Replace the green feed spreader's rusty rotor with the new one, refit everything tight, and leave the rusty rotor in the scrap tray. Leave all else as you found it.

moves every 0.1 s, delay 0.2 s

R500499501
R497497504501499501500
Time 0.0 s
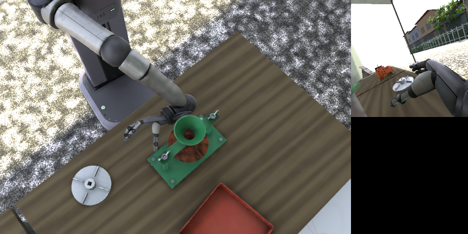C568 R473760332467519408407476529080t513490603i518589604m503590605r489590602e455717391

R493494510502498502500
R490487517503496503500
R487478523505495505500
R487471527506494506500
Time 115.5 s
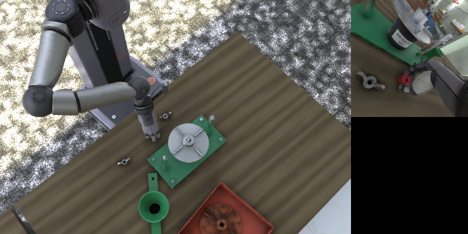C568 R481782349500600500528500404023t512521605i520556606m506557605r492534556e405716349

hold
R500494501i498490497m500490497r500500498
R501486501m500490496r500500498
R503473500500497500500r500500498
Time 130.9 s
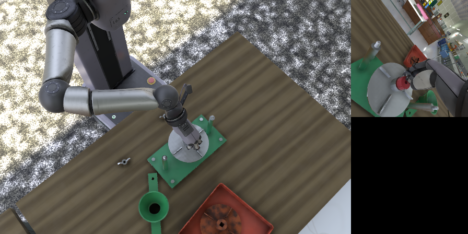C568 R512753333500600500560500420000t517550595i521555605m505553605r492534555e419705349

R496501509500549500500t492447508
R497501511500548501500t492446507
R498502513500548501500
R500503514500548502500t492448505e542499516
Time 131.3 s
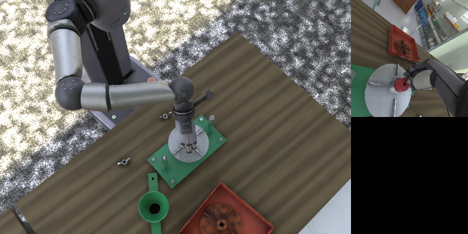C568 R511753331501600500507500400000t517545598i520553605m505553605r492534555e431704351

R501503515501548501500e544490520
R503503515501548501500t491449505e544484525
R505503514500548501500e544485529
R506503513500548501500e544492531
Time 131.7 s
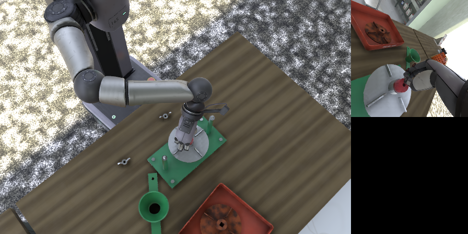C568 R509752331500600500451500413000t517544598i520553605m505553605r492534555e444702356

R508503513500547500500e544500532
R509503512500547500500e543511533
R511503511500539499500e536519528
R512503511501524499500e524517519
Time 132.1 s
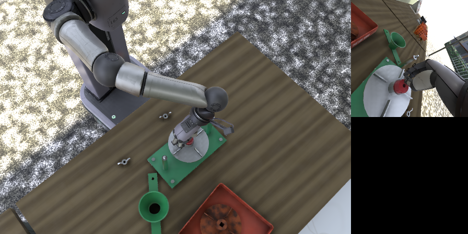C568 R508752332499600499411499454000t515543599i520552605m505553605r492534555e458698365

Rt494449504
hold
Rt495449504
hold
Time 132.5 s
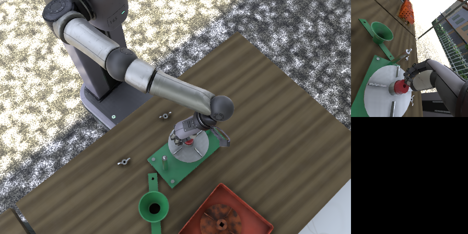C568 R507752332499600500402499481000t515543599i520552605m505553605r492534555e466702371

R505501501500500501500
Rt495449505
hold
hold
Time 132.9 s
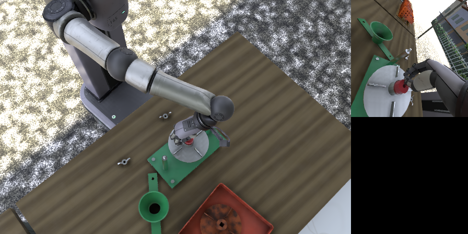C568 R507752332499600500402498481000t514541599i520552605m505553605r492534555e466702371

hold
hold
Rt498454503
Rt499447500i500507500m501507500
Rt500447500
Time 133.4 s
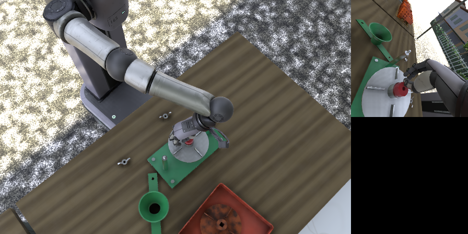C568 R506752332498600499402498482002t513538601i520552605m505553605r492534555e465702371

R511503505t502447500
Rt501449499m500502500
Rt500450499
Rt498453498
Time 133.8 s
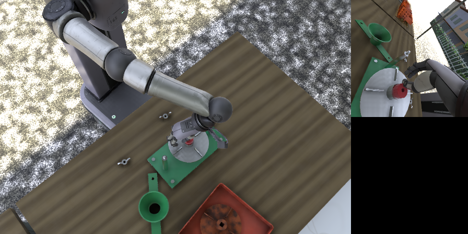C568 R505752331498600499402498482012t514534602i520559605m506559605r492534555e465702370

R505501505500492499500t495495498
R502499504500478498500t497523502
R504500505500465498500t497527502
R506500506500457499500t499520500
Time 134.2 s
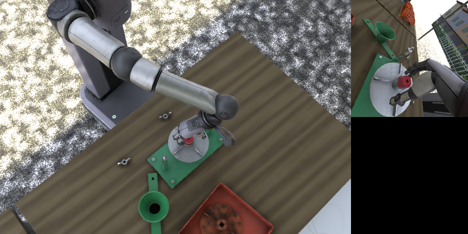C568 R510753333499600500403499476053t515494604i520559605m506560605r492534555e466702371

R504500505500453500500
R501499503500451500500
R500499502500455500500
R499499502500470500500
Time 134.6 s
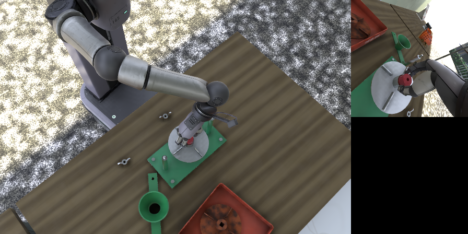C568 R511753334500600500426500432029t513518605i520559605m505560605r492534555e458693366

R500499502
hold
hold
hold
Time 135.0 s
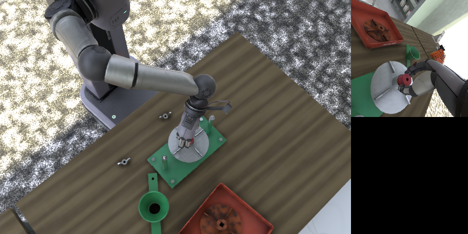C568 R511753334500600500453500412028t513519605i520559605m505560605r492534555e449688363

hold
hold
hold
R499499501
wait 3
Rt500501500m500498500
Rt500504500i500496500m500495500
Rm500495500
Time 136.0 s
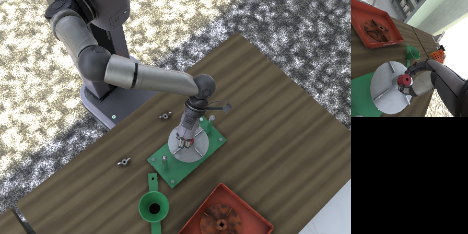C568 R511753334500600500453500412028t513519605i520559605m505560605r492534555e449688363

Rt500505500i500496500m500495500
Rt500501499i499500500m500499499
Rt500511497i499496499m500495498r500500499
Rt501519494i499492498m499491496r500500498
Rt502524492i499489497m499488495r500500497
Rt502522492
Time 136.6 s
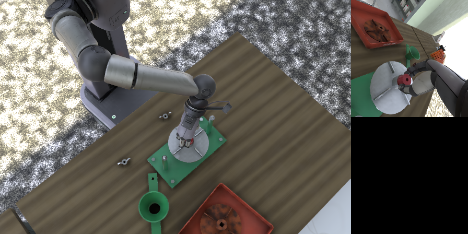C568 R511753334500600500453500412022t513521604i520556605m506556605r492534555e449688363

R500499501500507500500t500516496i499493498m500491497r500500498
R500499501500516500500r500500498
R500499501500524500500r500500498
R500499502500528500500r500500498
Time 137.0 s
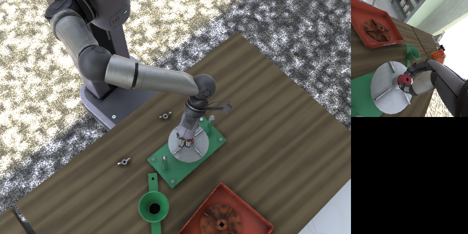C568 R511753334500600500451500413020t514523604i520555605m505556605r492534552e450688363

R499499502500529500500
R499499502500529500500t503516495r500501498
R499499502500529500500
R500499502500529501500
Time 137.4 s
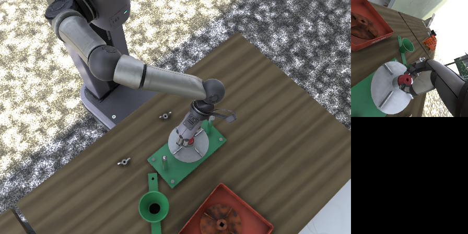C568 R511753334500600500427500431020t512523604i520555605m505556605r492534550e456692366

R500499502500523500500r500501499
hold
hold
Rt501516495r499501499
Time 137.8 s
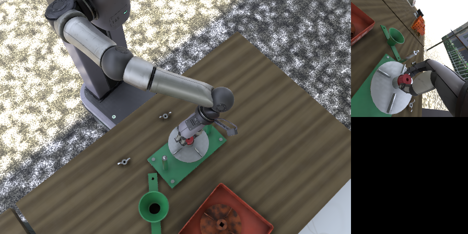C568 R511753334500600500409500459020t513523604i520555605m505556605r492535548e463698369

hold
Rt501518494i498492498m500490496
Rt501512497i499495499m500493498
Rt500503500i500499500m500498500
Rt500499500i500501500m500501500
Rt500498500i500502500m500502500
Rt500497500i500503500m500503500
hold
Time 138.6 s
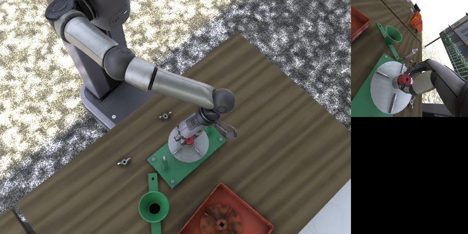C568 R511753334500600500407500463023t513521605i520556605m506557606r491536547e463698369

hold
Rr501498503
R499499501500494500500m500500499r501499504
R499499501500477500500r500499504
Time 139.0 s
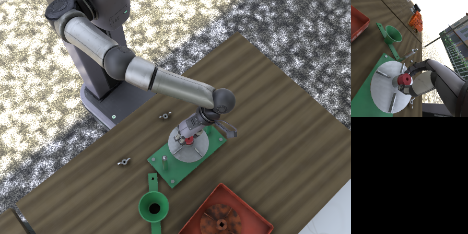C568 R511753334500600500407500462028t513519605i520559605m506560606r491536547e463699370

R499499501500459500500r500499505
R499498501500447500500r500499504
R499498501500442500500r500499504
R500499501500440500500r500500502
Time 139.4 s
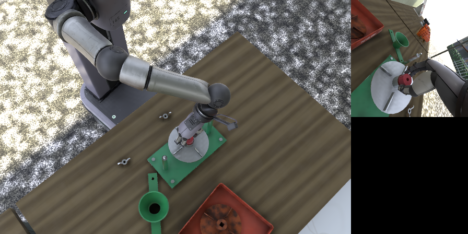C568 R511753334500600500423500437028t513519605i520559605m506560605r492534553e459694367

R500499502500440500500
R500499503500441500500
R499499503500441500500
R499499502500441500500
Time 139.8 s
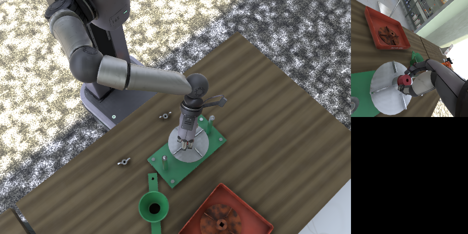C568 R511753334500600500482500402028t513518605i520559605m506560605r492534555e445686361

R500499502500440500500
R500499502500440499500
R500499501500446499500
R500498501499464499500
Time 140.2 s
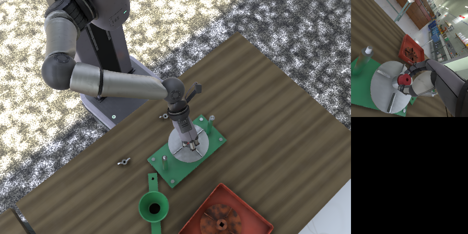C568 R511753334499600501550501414028t513518605i520559605m506560605r492534555e428686356

R501498500
hold
hold
hold
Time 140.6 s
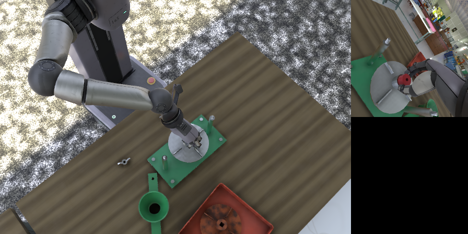C568 R511753334500600500580500440028t513518605i520559605m506560605r492534555e419689353

Rt499503500i500498500m500499500
Rt499506500i500495500m500495500
Rt500506500
Rt500501500i500495500m500495500
Rt501508498i499497499m499498499
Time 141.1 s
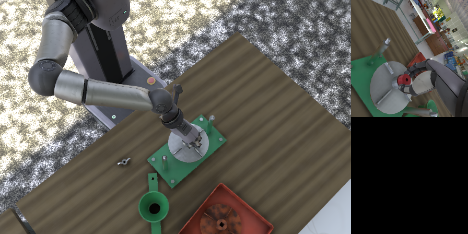C568 R511753334500600500580500440023t513521605i520557605m506557605r492534555e419689353

Rt501518494i498492497m499493497r500500498
Rt503528490i498488496m499489495
R500499501500510500500t503528489m500488495r500500497
R500499501500525500500i498487496e512495503
R500499501500537500500r500500498
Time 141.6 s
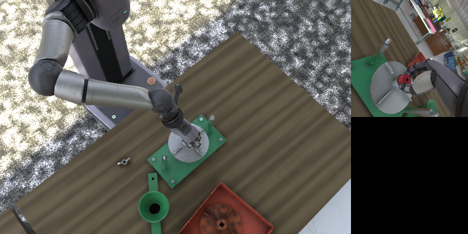C568 R511753334500600500580500440020t513523605i520555605m505556605r492534554e419689353

R501499501500542500500m499487495r500500498
R500499501500544500500r500500498
R500499501500544500500
R500499501500545500500r500500498
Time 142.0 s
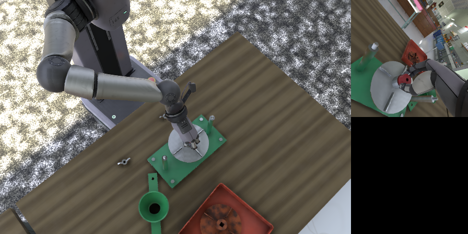C568 R511753334500600500549500413019t513523604i520555605m505556605r492534551e425687355

R500499501499544500500
R500499501499544500500
R500499501500544500500r500501498
R500499501500544500500
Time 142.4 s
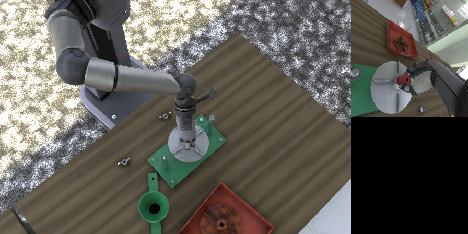C568 R511753334500600500499500400019t513523604i520555605m505556605r492534549e437685359

R500499501500544500500
R500499501500544501500
R500499502500544501500t502526490r500501500
R500500502500544500500
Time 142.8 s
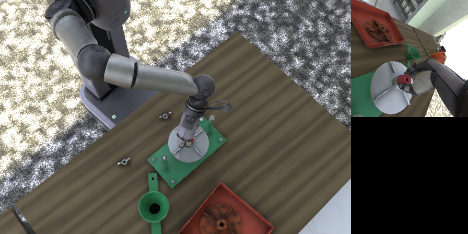C568 R511753334500600500449500414019t513523604i520555605m505556605r492535547e449688363

R500499502499543500500
R499499502500533500500
R499499502500519500500
hold
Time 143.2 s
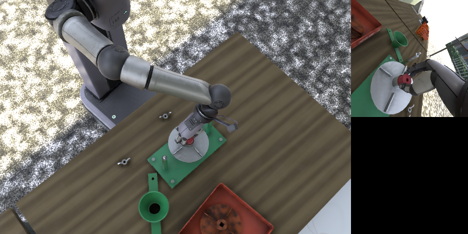C568 R511753334500600500413500451019t512523604i520555605m505556605r492536547e460695368

R500499502
hold
hold
Rt502518495i498491498m500491497
Rt500504499i500498499m500498499
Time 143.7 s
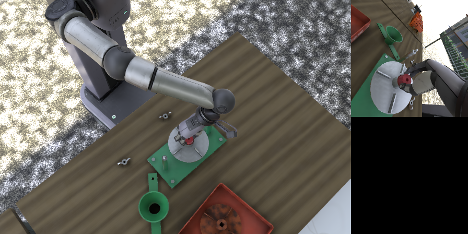C568 R511753334500600500408500461020t512523605i520555605m505556605r492536547e463698370

Rt500499500i500501500m500501500
Rt500498500i500502500m500502500
Rt500497500i500503500m500503500
Rt500497500i500503500m500503500
hold
Rm500499500
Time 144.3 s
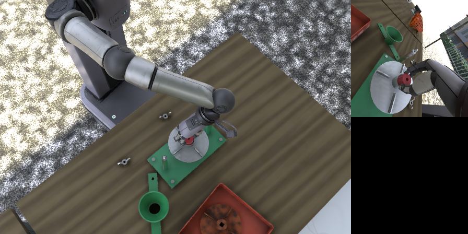C568 R511753334500600501408500461025t512521605i521558605m505559605r492536547e463698370

R499499501500494500500t500499500m500499500r500499502
R499499501500478500500i499500500r500499504
R499499501500460500500r500499504
R499499501500448500500r500499505
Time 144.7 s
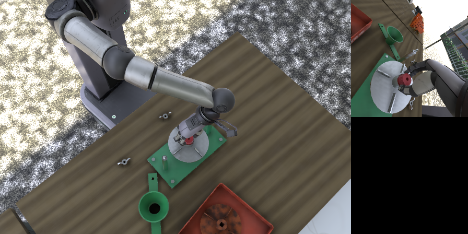C568 R511753334500600501410500457029t512519605i521560605m505560605r492535548e463698369

R499499502500444500500r500499504
R500499502500443499500t501500500
R500499502500443499500r500500502
R500499502500442500500
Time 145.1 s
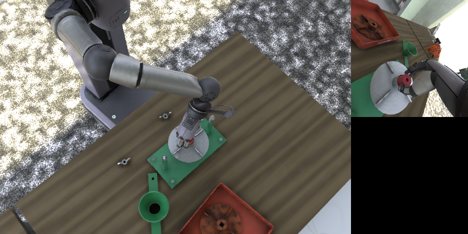C568 R511753334500600500449500414029t512518605i520560605m505560605r492534554e452689364

R500499502500448500500e456497484
R500499503500465500500
hold
hold
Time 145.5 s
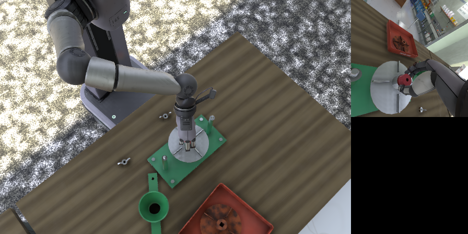C568 R511754334500600500505500400029t513518605i520560605m505560605r492534555e437685359

hold
hold
Rt500502500i500498500m500498500
Rt500506500i500495500m500495500
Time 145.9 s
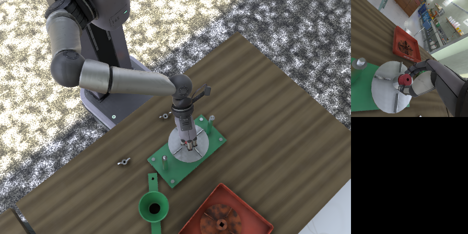C568 R511753334500600500520500402029t513518605i520560605m505560605r492534555e434685357

R500499501i500495500m500495500
Rt500505500m500500499
Rt500507498i499496499m500496498
Rt501518494i499491497m500491496r500500498
Rt503528489i498485495m499486495
R500499501500507500500t503528488i498485495m499486495r500500497
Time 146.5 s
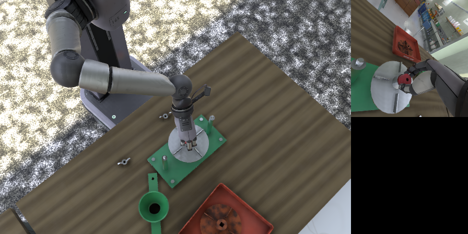C568 R511753334500600500519500402022t513522605i520557606m505557605r492534555e434685357

R500499501500518500500t503528488i498484495m500486495
R500499501500528500500r500500498
R500499501499532500500r500500498
R500499501499533500500t506528488i497486495m499486494r500500498
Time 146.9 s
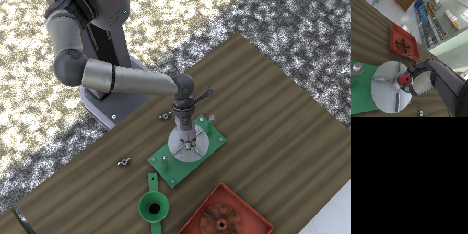C568 R511754334500600501508501400019t511524604i520556605m505556605r492534552e435685358

R500499501500533500500
R499498501500534500500t509528488r500500498
R499499502500534500500
R499498502500534500500
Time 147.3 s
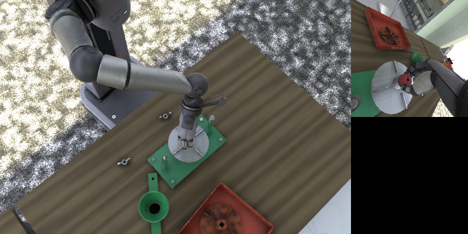C568 R511754334500600500469500405019t508524604i520554605m505556605r492534550e444686361

R498498502500533500500t512528488r500501498
R498498502500528501500
R499498502500498500500t515528488m499485494
hold
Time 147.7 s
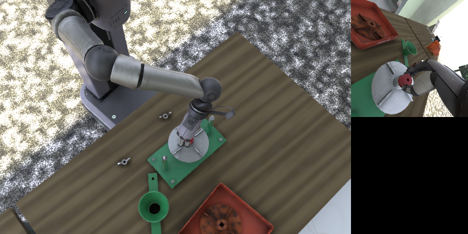C568 R511754334500600500435500424018t505524603i520554605m506557605r492535548e453690365

Rt519528488m498484493r500501499
hold
hold
Rt514525490i498489496m499487495
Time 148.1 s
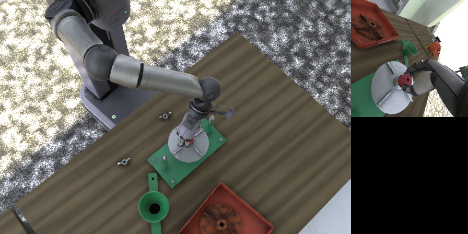C568 R511754334500600500440501420018t507524604i520554605m505557605r492535547e453689365

Rt507511498i499495499m500494499
Rt500499500i500501500m501500500
Rt500498500i500502500m500502500
Rt500497500i500503500m500503500
Rt501497500i500504500m500504500
R500499501t503493500i499507500m500505500r500499503
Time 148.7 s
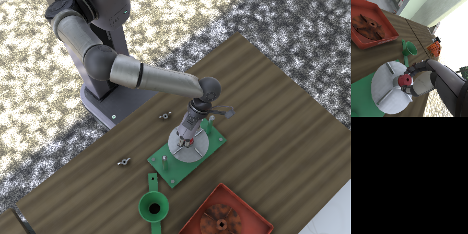C568 R511753334500600500440501420022t506522604i521556605m505558606r492536546e453689364

Rt504495500i499505500m500502500r500499504
Rt504497500i499502500r500499504
Rt503500500r500499505
Rr500499505
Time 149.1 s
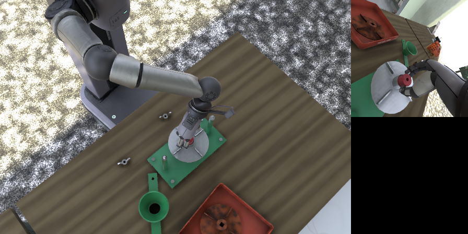C568 R511753334500600500440501420033t509516604i520562605m505563606r492535549e453689364

R499491501t502500500
R497481501499500499500t501497500i500503500m500503499
R482478501498498495500t501489500i500511500m500511499r500500501
R463483500495496491500m500510500
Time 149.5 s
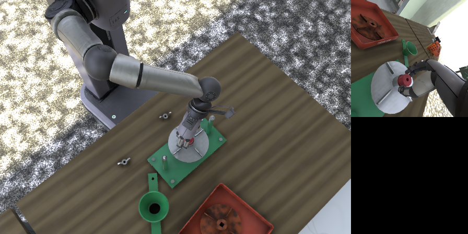C568 R511753334500600500440501420033t512516604i520562605m505562606r492534554e452689364

R444490500494494487500
R433496500493492484500
R430500500493491482500
R431504498492491482500
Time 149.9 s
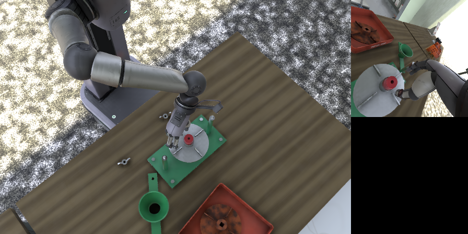C568 R501747333509600496443502418053t513506604i520572605m505572605r492534555e438682360

R438509492492491481500
R446514485492491481500
R458521475492491480500
R468527465491491480500
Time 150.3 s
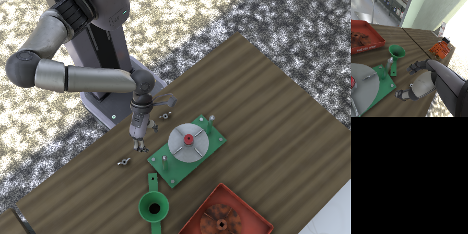C568 R478748330531594488453505412055t513505604i520573605m505573605r492534555e403685356

R480533456491491481500
R489536450491492482500
R495538446491492483500
R497539444491493483500
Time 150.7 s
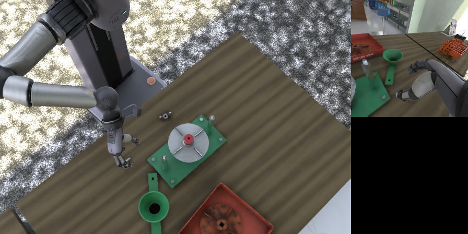C568 R467756319554583485465506407055t513505604i520573605m505573605r492534555e377709360

R497537445491493483500
R498534448492493484500
R500530458494493487500
R502525468496494490500
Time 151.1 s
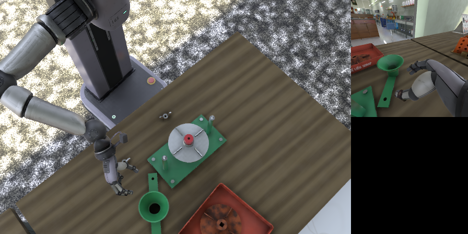C568 R466768300571568482474502404055t513505604i520573605m505573605r492534555e377713360

R502517480498496494500
hold
hold
hold
